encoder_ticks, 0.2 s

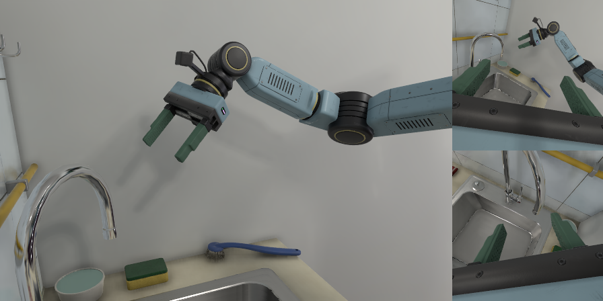R joints 50 64 -20 79 81 -73 138, 567 -508 356, 70 25 -67, 55 -79 28, 70. L joints 41 11 -29 143 -131 72 21, 337 -42 469, 40 -91 -7, -91 -41 10, 110. Torso joints 447. Camera 672 116 480, -32 -92 -22, -94 34 -5
2621,2777,1825,2948,2972,1221,3623,70,2520,2173,1720,3674,553,2872,2292,110,447

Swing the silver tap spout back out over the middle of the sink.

2762,2692,1731,2826,2848,1148,3621,70,2520,2173,1721,3674,555,2871,2290,110,447
